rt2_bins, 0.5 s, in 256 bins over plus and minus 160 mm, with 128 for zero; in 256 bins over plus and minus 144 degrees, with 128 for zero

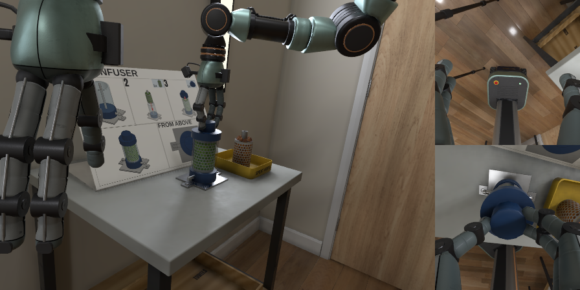R 460 -433 156, -1 0 -100, -53 -85 0, 34, tips 0 -27 145, 12 25 146, -12 24 146. L 622 30 187, 0 0 -100, 0 -100 0, 126, tips 0 75 145, 12 -74 147, -12 -74 147. Base. Camera 534 277 297, -14 -95 -27, -99 12 9

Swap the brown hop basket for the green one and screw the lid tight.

0 126 129 141 128 128 128 168 128 105 135 128 146 132 128 146 133 128 128 128 128 128 128 0 128 128 128 128 128 128 128 128 128 128 128 128
